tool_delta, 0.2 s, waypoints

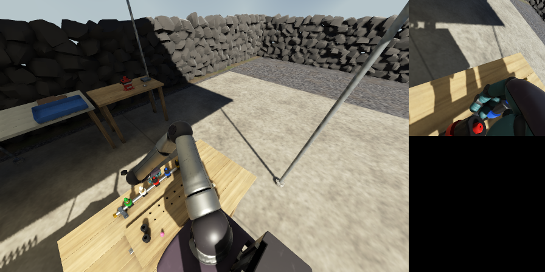R -330 814 475, 2 100 1, 22 -1 97, 43, tips 15 17 124, 24 76 126, 6 76 125, -10 40 66, -22 39 59. Base. Camera 887, 0 68 74, 100 0 0

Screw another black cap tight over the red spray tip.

R500499500500500433499t500500500i500500500m500500500r500500499l501500499 B500500500
